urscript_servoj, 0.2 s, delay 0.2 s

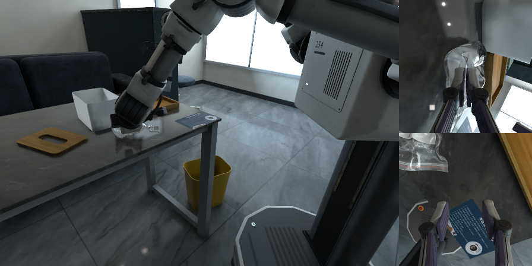R joints 141 5 102 13 -34 -28, 581 -239 889, 12 18 -98, 26 -95 -15, 44. L joints 114 -20 79 107 -42 -45, 692 -65 800, 37 -72 -59, 27 -52 81, 1. Torso joints 540. Camera 479 547 1096, -3 -89 -45, -100 2 4
servoj([2.4674, 0.0856, 1.7745, 0.2247, -0.5888, -0.4889]) # right
rq_move(137) # right
servoj([1.9949, -0.3405, 1.3741, 1.8660, -0.7381, -0.7918]) # left
rq_move(251) # left
set_torso([0.540])

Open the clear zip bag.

servoj([2.4330, 0.0192, 1.7330, 0.2596, -0.6148, -0.4783]) # right
servoj([2.0755, -0.3453, 1.4965, 1.9626, -0.7461, -0.8425]) # left
rq_move(170) # left
